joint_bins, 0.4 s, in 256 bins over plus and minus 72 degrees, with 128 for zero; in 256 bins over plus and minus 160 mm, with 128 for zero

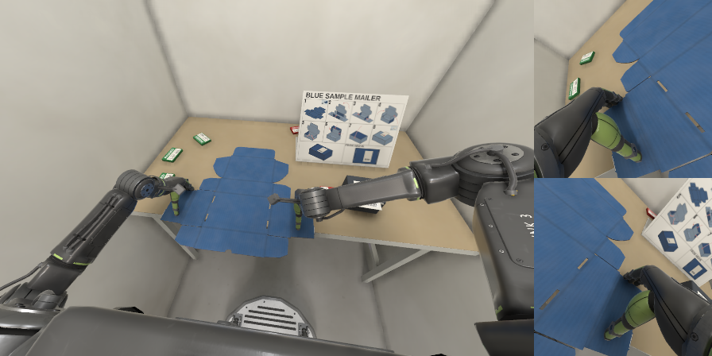R joints 90 24 -121 113 -139 68 -72, 440 -62 21, -7 0 -100, 100 0 -7, 96, tips 15 -12 123, 21 106 124, 4 106 126, -13 107 122, -28 104 102. L joints 3 50 -4 110 41 -71 18, 443 368 20, -6 0 -100, -100 1 6, 96, tips 15 12 123, 21 -106 124, 4 -106 125, -13 -107 122, -28 -104 102. Torso joints 417. Base. Head 7 49. Camera 99 11 584, 65 8 -75, 12 -99 0

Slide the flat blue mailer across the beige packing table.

139 133 132 131 141 128 119 255 128 128 128 128 128 128 128 129 128 128 128 128 128 128 128 137 129 126 128 132 124 126 255 128 128 128 128 128 128 128 126 128 128 128 128 128 128 128 128 128 128 128 128 128
